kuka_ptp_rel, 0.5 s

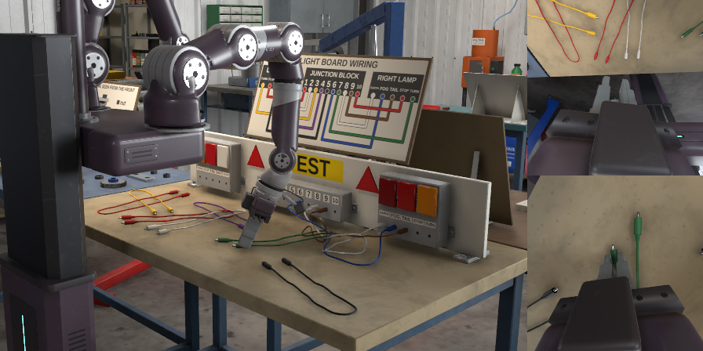R joints -5 73 3 109 -127 -21 -9, 316 -105 17, -31 26 -91, 64 77 0, 11. L joints 2 12 17 127 -5 34 -13, 303 210 266, -18 4 -98, -25 -97 0, 21. Torso joints 877. Base. Camera -748 -1298 530, 67 71 -21, 73 -69 0

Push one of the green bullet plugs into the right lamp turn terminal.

R: PTP_REL {A1 13.57, A2 -11.85, A3 -3.49, A4 8.05, A5 -7.31, A6 -5.07, A7 13.09}
R: GRIP(0.0)
L: PTP_REL {A1 -0.09, A2 -0.21, A3 0.04, A4 0.25, A5 -0.02, A6 -0.13, A7 0.11}
